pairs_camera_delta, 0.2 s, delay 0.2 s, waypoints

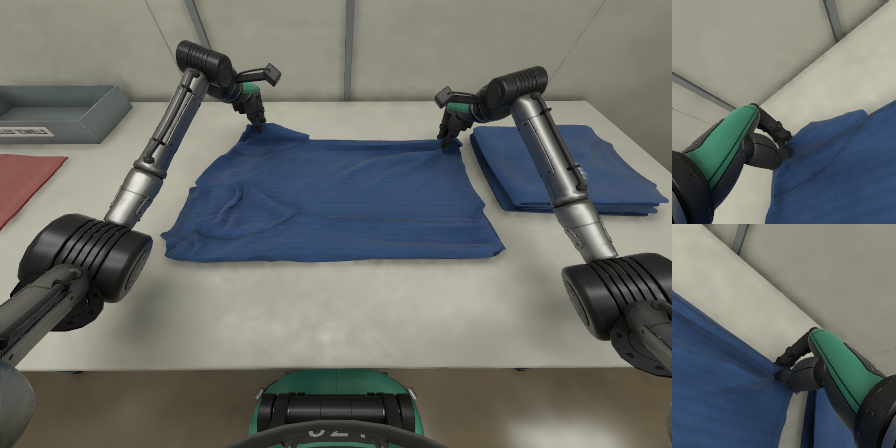R 276 -211 605, 1 50 86, 0 -86 50, 0, tips 14 38 125, 25 48 125, 7 51 126, -10 42 56, -22 42 51. L -198 -253 609, 0 50 87, 0 87 -50, 0, tips 15 -37 125, 24 -52 126, 7 -51 126, -10 -43 56, -22 -42 51. Base. Head 0 43. Camera 1212, 0 -57 -82

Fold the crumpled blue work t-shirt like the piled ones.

R: position x=+0 y=+5 z=-17 rotation rx=+3.4 ry=+0.0 rz=+0.0 thumb thumb_x=+7 thumb_y=+45 thumb_z=-27 index index_x=-9 index_y=-22 index_z=-12 middle middle_x=-3 middle_y=-21 middle_z=-14 ring ring_x=+0 ring_y=-1 ring_z=+0 little little_x=+0 little_y=+0 little_z=+0 | L: position x=-1 y=+13 z=-39 rotation rx=+0.1 ry=+0.0 rz=+0.0 thumb thumb_x=+7 thumb_y=-45 thumb_z=-27 index index_x=-7 index_y=+24 index_z=-12 middle middle_x=-3 middle_y=+20 middle_z=-14 ring ring_x=+0 ring_y=-1 ring_z=+0 little little_x=+0 little_y=+0 little_z=+0 | base forward=+1 left=+0 turn_left=+0.0 | head pan=-0.1 tilt=-0.1
